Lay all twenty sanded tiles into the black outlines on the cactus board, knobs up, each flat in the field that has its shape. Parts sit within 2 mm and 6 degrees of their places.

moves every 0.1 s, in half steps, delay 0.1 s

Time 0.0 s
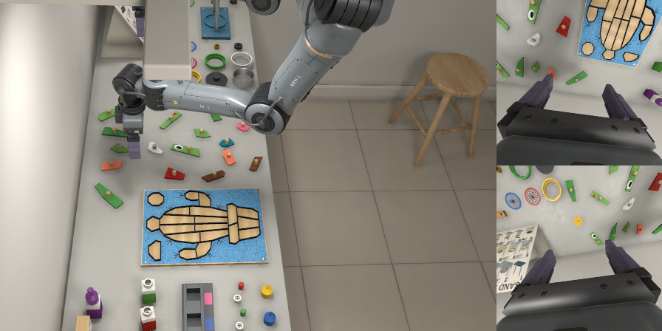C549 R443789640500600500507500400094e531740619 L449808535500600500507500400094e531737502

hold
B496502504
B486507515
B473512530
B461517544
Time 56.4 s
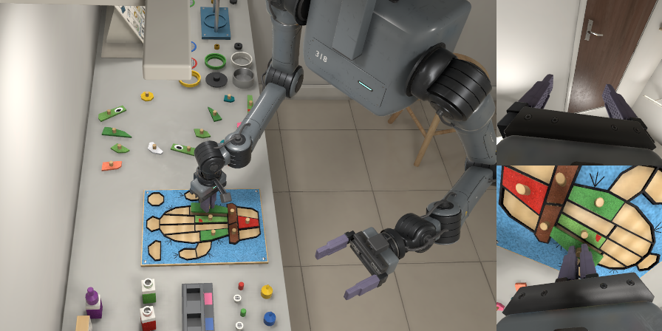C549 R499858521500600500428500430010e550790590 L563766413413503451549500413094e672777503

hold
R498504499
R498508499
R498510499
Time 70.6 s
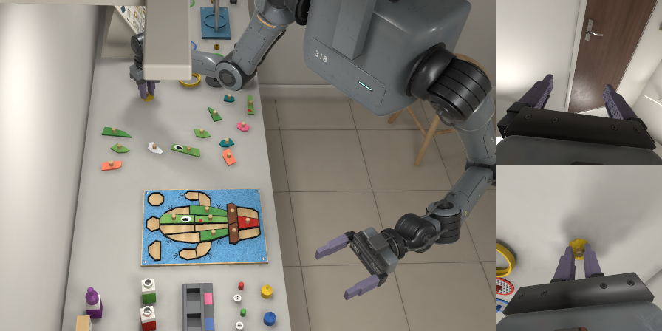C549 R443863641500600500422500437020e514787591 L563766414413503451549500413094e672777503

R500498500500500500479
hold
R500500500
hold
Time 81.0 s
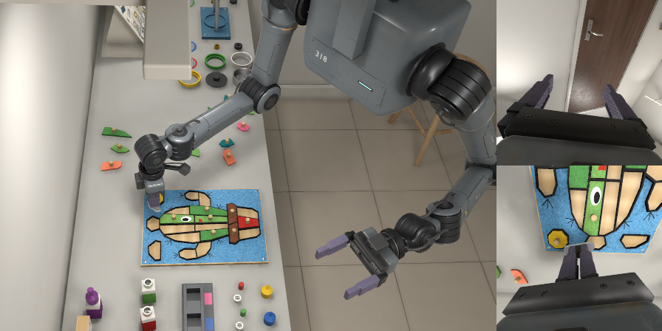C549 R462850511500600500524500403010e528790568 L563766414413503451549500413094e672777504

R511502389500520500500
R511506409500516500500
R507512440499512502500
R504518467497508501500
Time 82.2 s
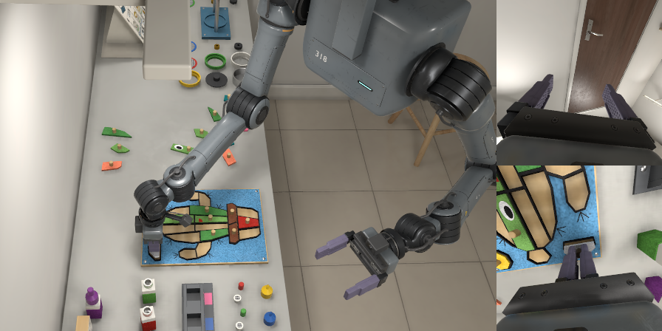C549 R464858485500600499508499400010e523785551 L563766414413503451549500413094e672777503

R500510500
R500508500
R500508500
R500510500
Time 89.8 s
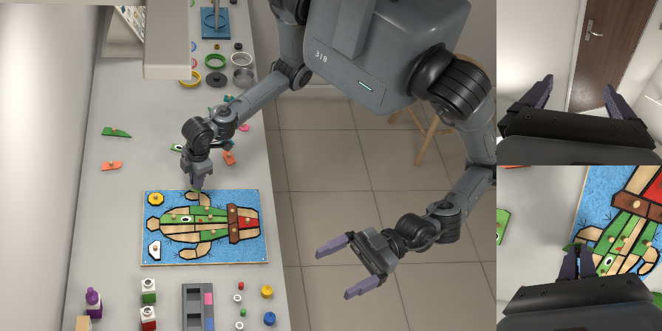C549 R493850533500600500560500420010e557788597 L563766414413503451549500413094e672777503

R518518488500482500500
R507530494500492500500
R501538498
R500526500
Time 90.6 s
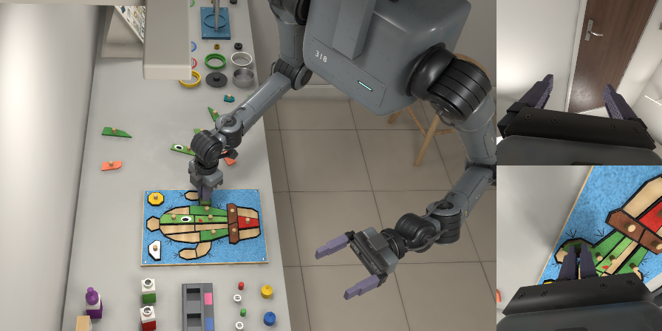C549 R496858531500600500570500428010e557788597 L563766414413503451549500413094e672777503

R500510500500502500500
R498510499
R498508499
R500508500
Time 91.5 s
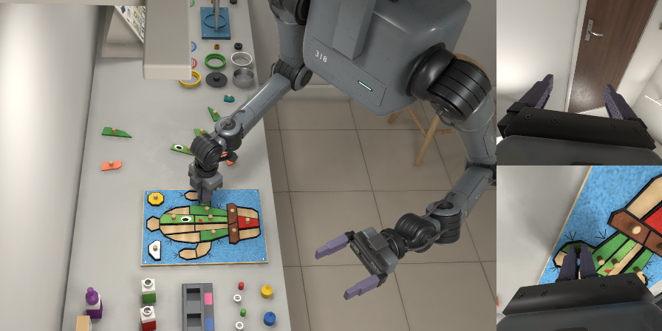C549 R496861531500600500569500428010e556788596 L563766414413503451549500413094e672777503

hold
hold
R500496500
R500476500
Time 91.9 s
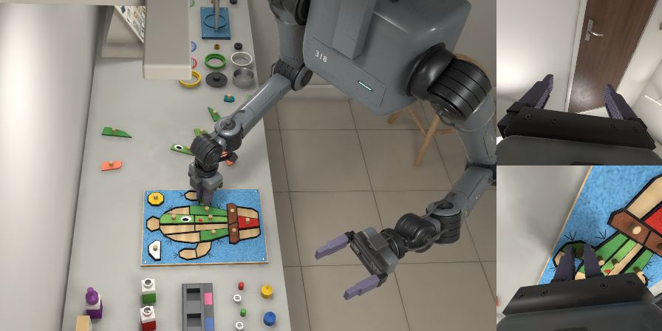C549 R496861531500600500569500428020e557788596 L563766414413503451549500413094e672777503

R497454501
R486456507500504500500
R471472511500510500500
R450482520501518498500
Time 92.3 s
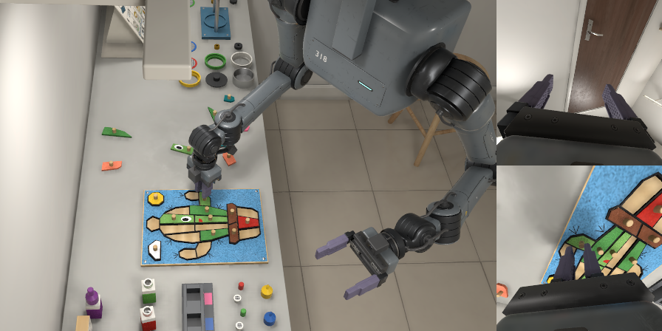C549 R493853532500600500567500425020e557788597 L563766414413503451549500413094e672777503

R428486530500526500500
R408492536500532500500
R398498543500536500500
R394500543500536500500
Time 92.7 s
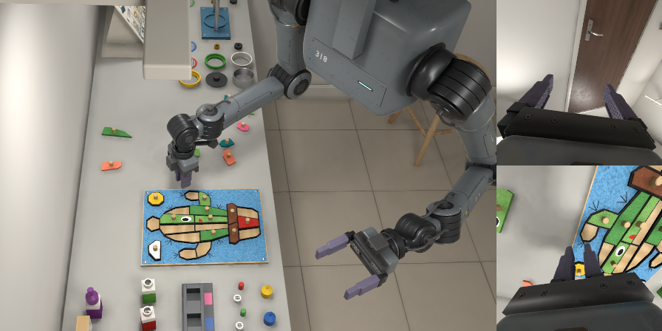C549 R475851540501600499548499412020e552790587 L563766414413503451549500413094e672777503

R393500545502538501500
R393500545502538501500
R392498547502538501500
R393498545501538503500
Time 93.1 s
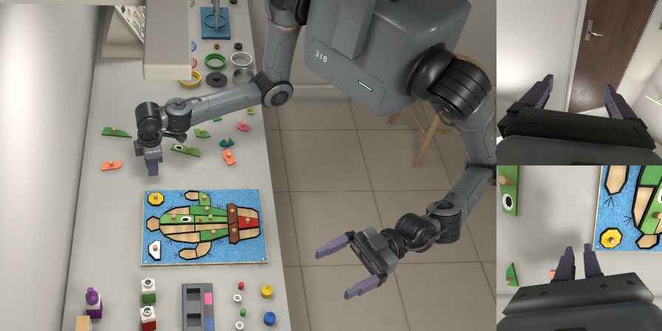C549 R451851550501600500521500402020e536791579 L563766414413503451549500413094e672777504

R394500543501536503500
R401510542500534500500
R410518537500532500500
R433530528502524501500
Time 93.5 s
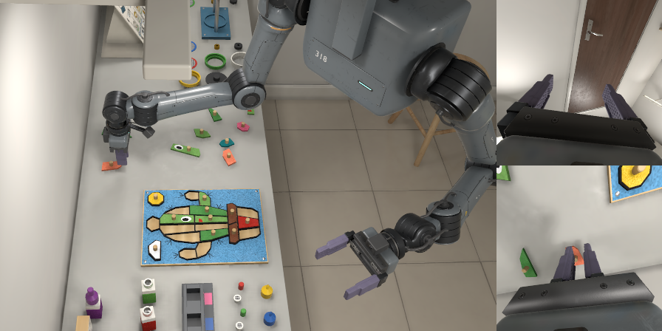C549 R432852558501600500497500400020e522789575 L563766414413503451549500413094e672777503

R457534518501516503500
R481524509
hold
R500500500500500500500
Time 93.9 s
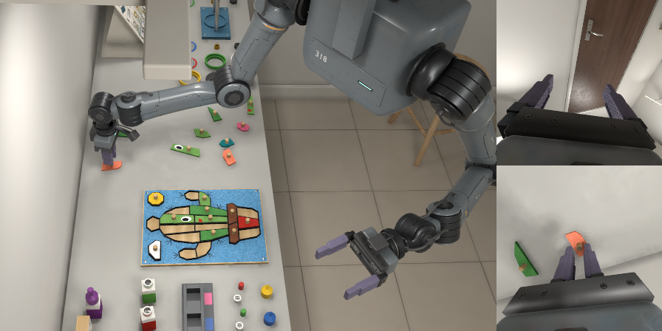C549 R424858562500600500487500401020e511786572 L563766414413503451549500413094e672777503

hold
R500502500
R501512498
R503522499
R503524499
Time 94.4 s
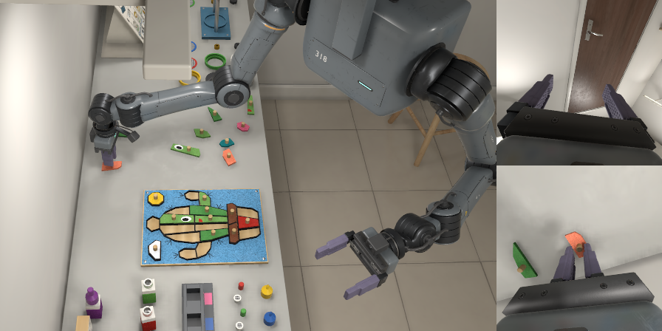C549 R424860562500600500487500401020e511786572 L563766414413503451549500413094e672777503

R500522500
hold
hold
hold
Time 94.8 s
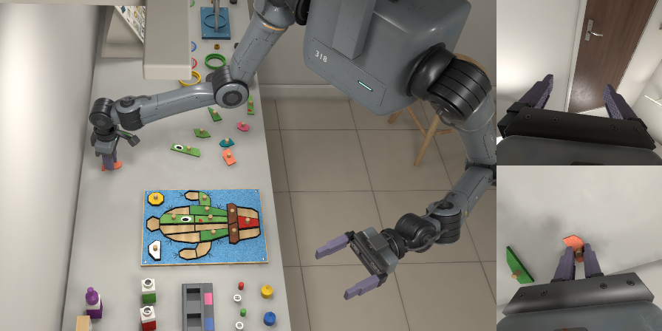C549 R424863562500600500487500401020e510785571 L563766414413503451549500413094e672777503

R502502501500500500479
hold
hold
hold
hold
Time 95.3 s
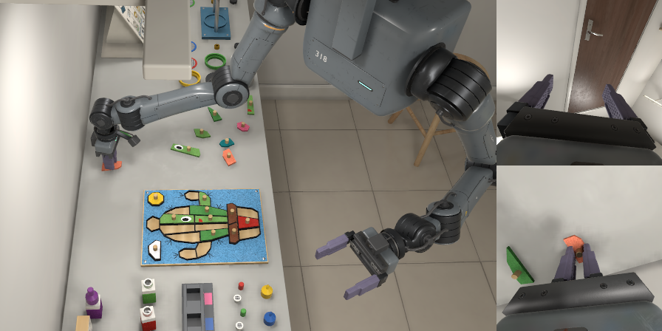C549 R424863562500600500487500401011e511785571 L563766414413503451549500413094e672777503

hold
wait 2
R500474500
R501450498
R512448492
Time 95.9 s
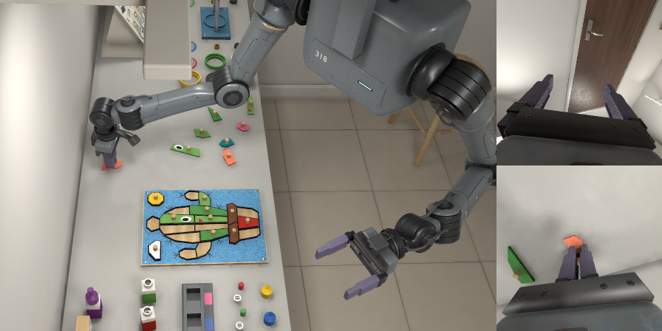C549 R424859562500600500487500401010e512786572 L563766414413503451549500413094e672777503

R529458484
R554470471
R572478459
R591488450501498498500
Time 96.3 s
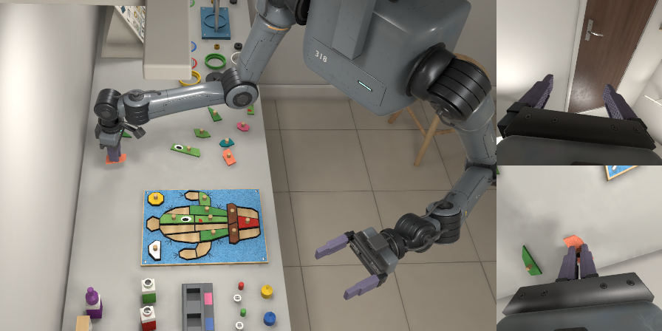C549 R432851557500600500487500401010e522789575 L563766414413503451549500413094e672777503

R603496444
R606502441
R607502439
R607500439500498500500
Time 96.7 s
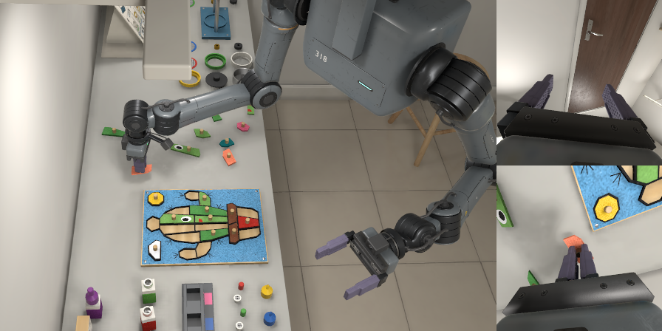C549 R455850544500600500488500401010e538791581 L563766414413503451549500413094e672777503

R606500441
R606500441
R606500441
R606500441
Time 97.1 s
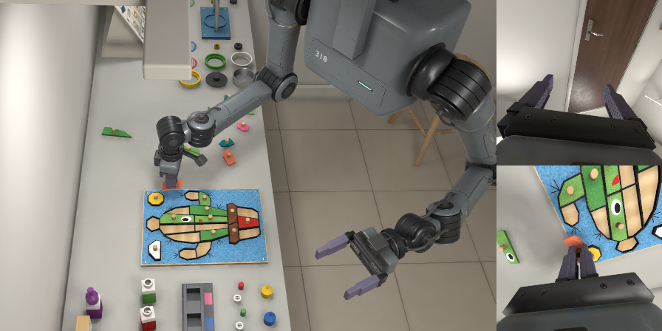C549 R475850533500600501488501401010e545791588 L563766414413503451549500413094e672777503

R606500441498498499500
R607500439
R607500439
R604500441
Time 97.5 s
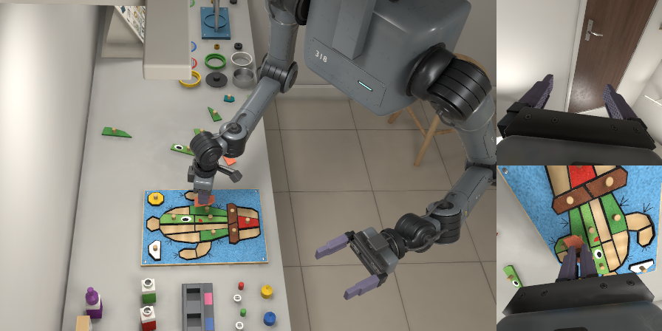C549 R502850518500600500489500401010e543790596 L563766414413503451549500413094e672777503

R602500442
R590504448
R576508456
R553512468
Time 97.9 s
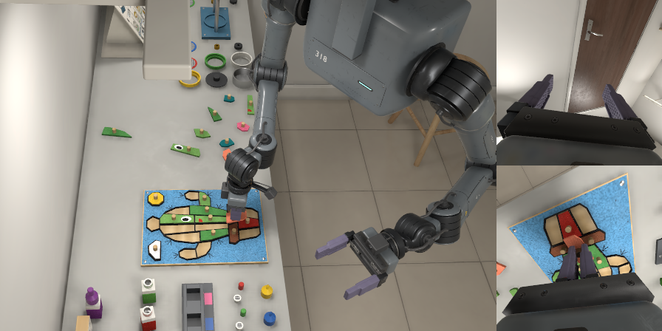C549 R521850508500600500489500401010e539790593 L563766414413503451549500413094e672777504

R529518482
R510530491500498500500
R503538499
R500526500
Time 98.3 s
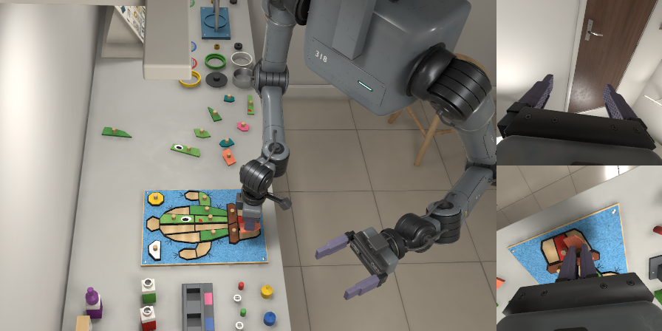C549 R529856503500600500490500401010e542791589 L563766414413503451549500413094e672777504

hold
hold
hold
R500504500
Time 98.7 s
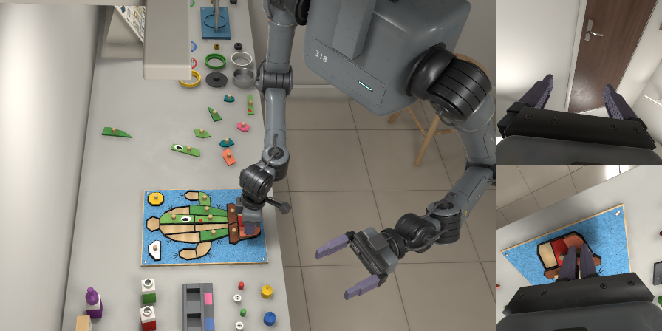C549 R529858503500600500490500400010e543791588 L563766414413503451549500413094e672777503

R500508500
R500510500
R499510502
R499508502
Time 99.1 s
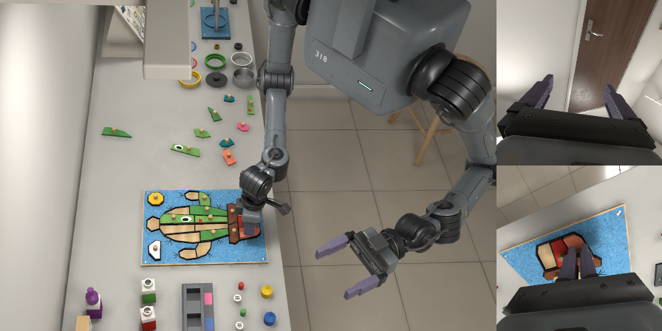C549 R529860503500600500490500400010e545791588 L563766414413503451549500413094e672777503

R500508500
hold
hold
hold
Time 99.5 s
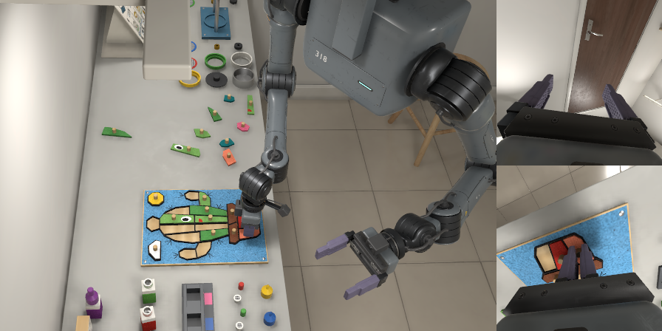C549 R529861503500600500490500400010e546791588 L563766414413503451549500413094e672777503

R500500500500500500510
hold
hold
hold
R500496500
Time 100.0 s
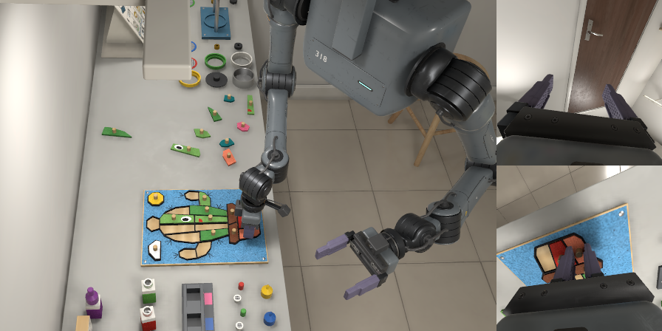C549 R529861503500600500490500400020e546791588 L563766414413503451549500413094e672777503

R500476500
R497456501
R487458510500506500500
R475470522501512498500
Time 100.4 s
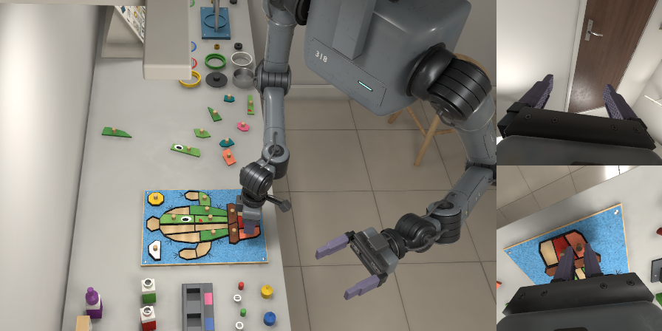C549 R528854504500600500488500401020e540791590 L563766414413503451549500413094e672777503

R456482542501522498500
R436488557500532500500
R417494571500538500500
R409498580500542500500
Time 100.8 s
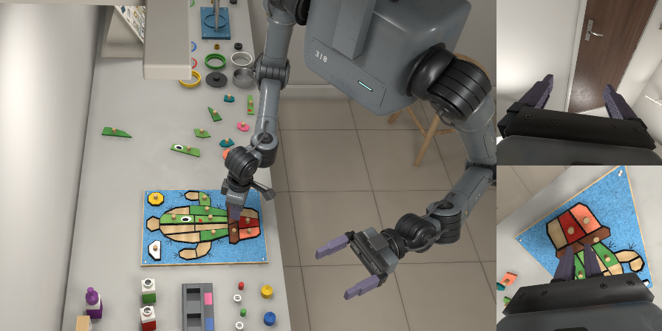C549 R515851516501600500467500406020e543790597 L563766414413503451549500413094e672777503

R405500583502546501500
R405502583502546501500
R403500582499546502500
R403500582499546502500
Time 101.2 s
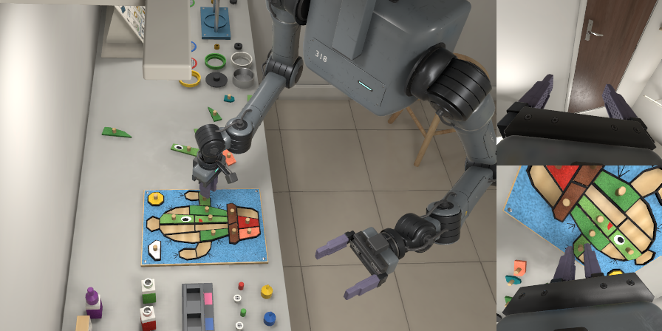C549 R494851534501600499437500423020e552789597 L563766414413503451549500413094e672777503

R403500582502546501500
R401500582502546501500
R401500582502546501500
R403502582502546501500
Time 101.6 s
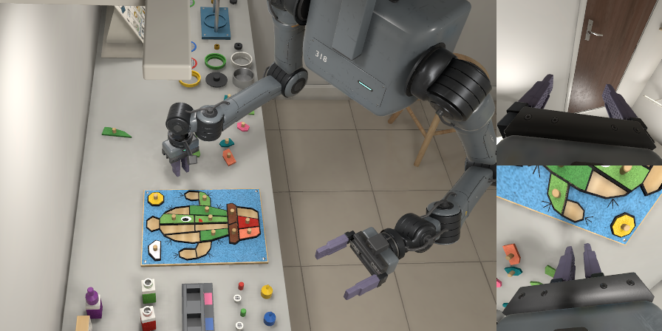C549 R473851552501600500414500449020e550790589 L563766414413503451549500413094e672777503

R403500582502546501500
R403500582502546501500
R403500582501544503500
R403500582499544502500
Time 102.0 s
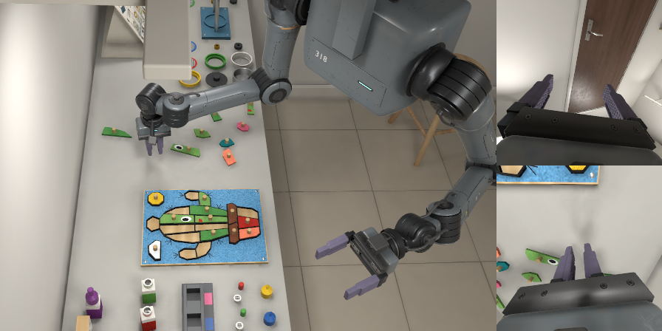C549 R452851571500600500402500482020e536791582 L563766414413503451549500413094e672777503

R403500582500546500500
R403500582502546501500
R408508578502542501500
R420518570502538501500
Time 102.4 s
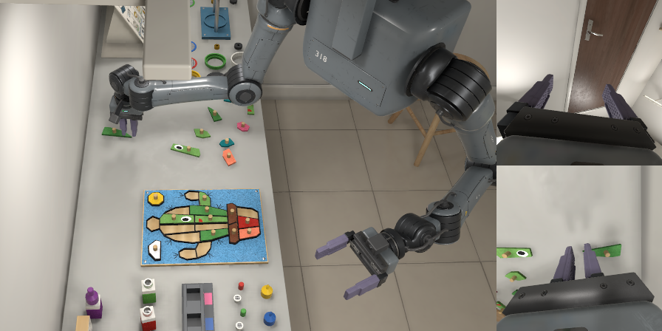C549 R431852589501600500401501516020e515787577 L563766414413503451549500413094e672777503

R440528553502530501500
R462534533502518501500
R481524514502508501500
R494508504
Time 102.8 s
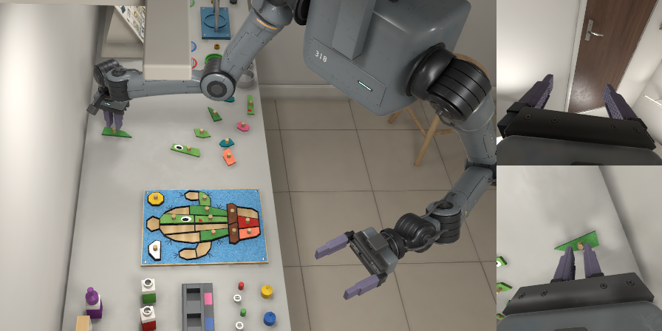C549 R422858597501600500405501531020e502782575 L563766414413503451549500413094e672777503

hold
hold
R501514498
R501524498
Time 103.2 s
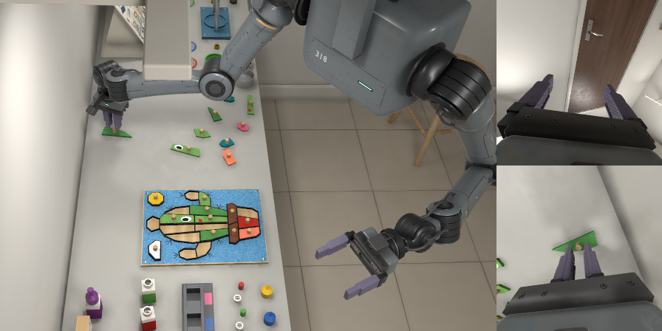C549 R422859597500600501405500531020e502782575 L563766414413503451549500413094e672777503

R501526498
R500520500
R500512500
hold
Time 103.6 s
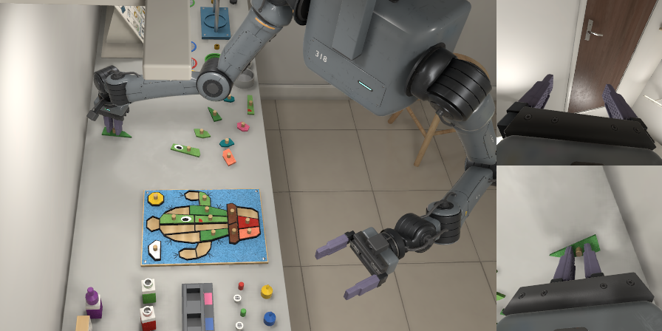C549 R422863597500600500405500531020e501781573 L563766414413503451549500413094e672777503

R500500500
R500498500500500500479
hold
R500500500
hold
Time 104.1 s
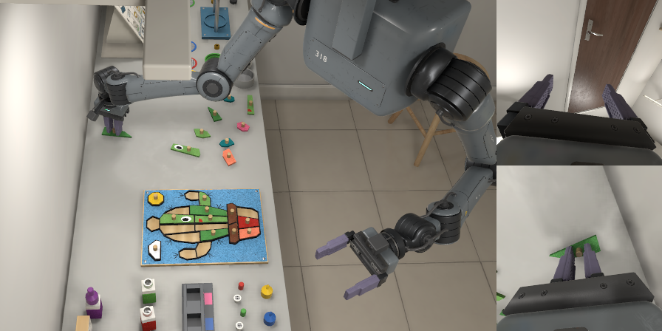C549 R422863597500600500405500531020e501781573 L563766414413503451549500413094e672777503

hold
hold
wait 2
R500476500
R500452500
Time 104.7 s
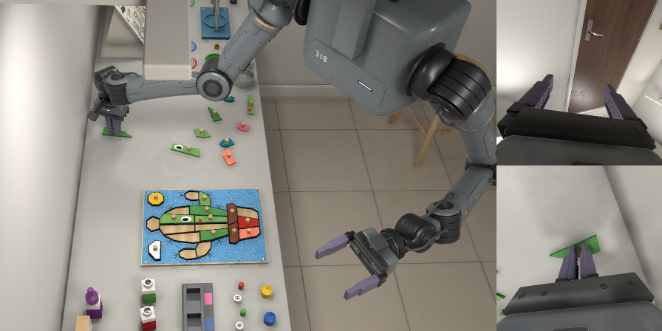C549 R422863597500600500405500531010e501782574 L563766414413503451549500413094e672777503

R505448493500492500500
R512456483498482499500
R521468466498468499500
R530478450500454500500
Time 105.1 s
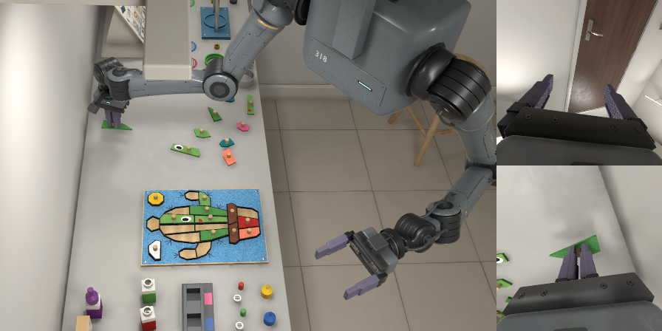C549 R423853595500600500403500525010e505784576 L563766414413503451549500413094e672777503

R540490439500442500500
R545498432498436499500
R545500430498434499500
R543500431500432500500
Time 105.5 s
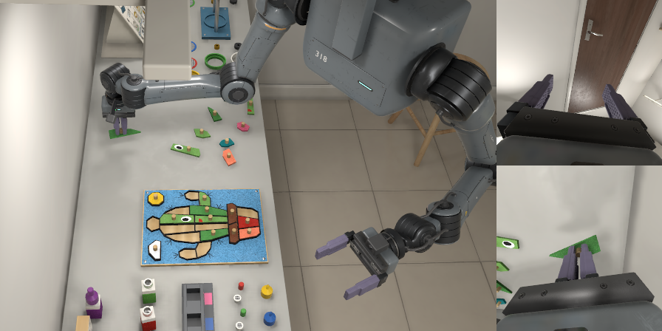C549 R432850581500600500403500477010e520789578 L563766414413503451549500413094e672777503

R543502431500432500500
R545502430500432500500
R545500430498432499500
R544500430498432499500
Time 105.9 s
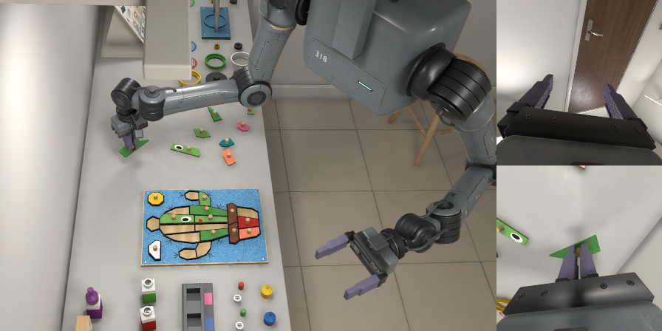C549 R442850565500600500427500431010e530791579 L563766414413503451549500413094e672777503

R543500431500434500500
R545500430500434500500
R545500430498432499500
R544500430498432499500
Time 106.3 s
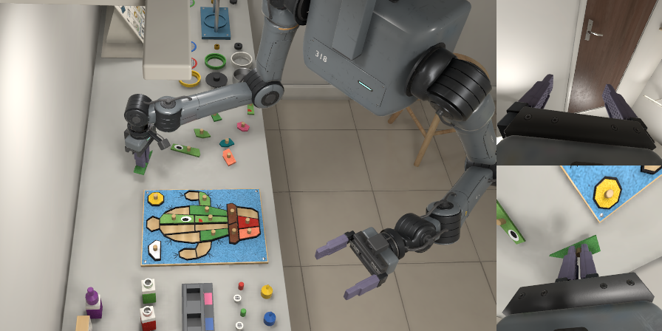C549 R452850550500600500471500404010e537791580 L563766414413503451549500413094e672777503

R543500431500434500500
R543500431500434500500
R543500431500432500500
R544500430498432499500
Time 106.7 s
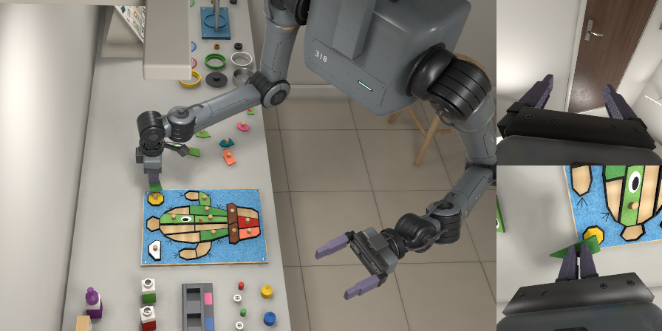C549 R460850536500600500516500401010e539791580 L563766414413503451549500413094e672777503

R545500430499432497500
R545500430500434500500
R544500430500434500500
R543500431500434500500
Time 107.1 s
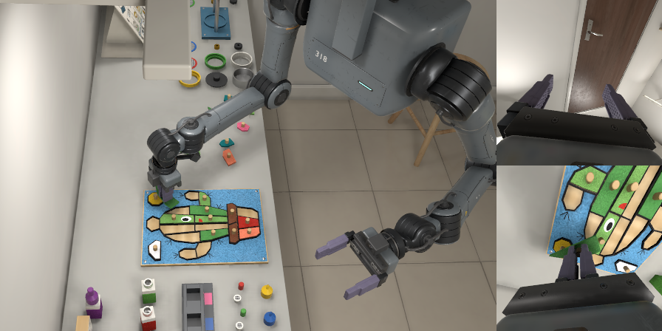C549 R471850519500600500568501426010e539791579 L563766414413503451549500413094e672777503

R544498430498432499500
R543500431498434499500
R538504438500442500500
R530508450500452500500
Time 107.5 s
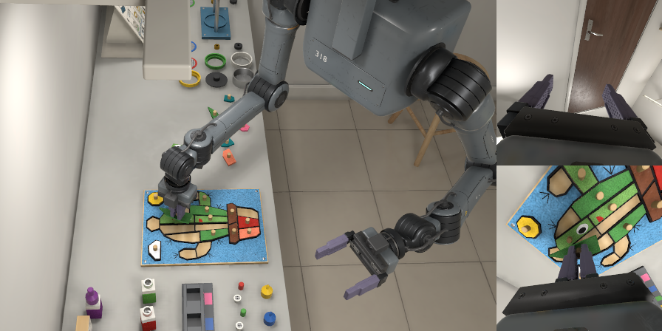C549 R481850504500600500595500468010e536791574 L563766414413503451549500413094e672777504

R521512468499466497500
R512518481499480497500
R506530492500492500500
R501538498
